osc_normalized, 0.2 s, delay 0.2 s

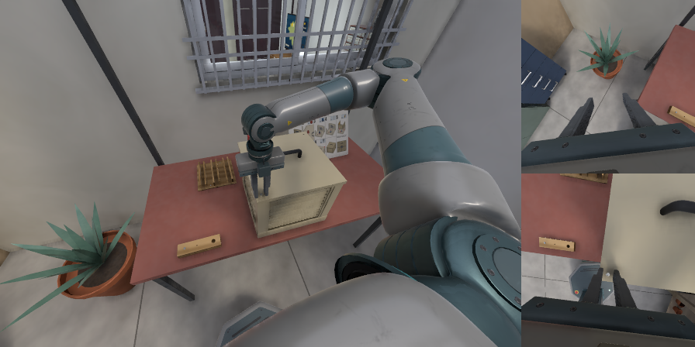R 442 -208 309, -1 -1 -100, -21 -98 1, 24. L 460 485 374, 38 17 -91, 42 -91 0, 69. Base. Camera 123 -37 777, 61 -33 -72, -47 -88 0

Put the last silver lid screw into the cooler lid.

[0.081, 0.285, 0.045, 0.031, -0.114, -0.001, 0.62, 0.000, 0.000, 0.000, 0.000, 0.000, 0.000, -0.08, 0.000, 0.000, 0.000]
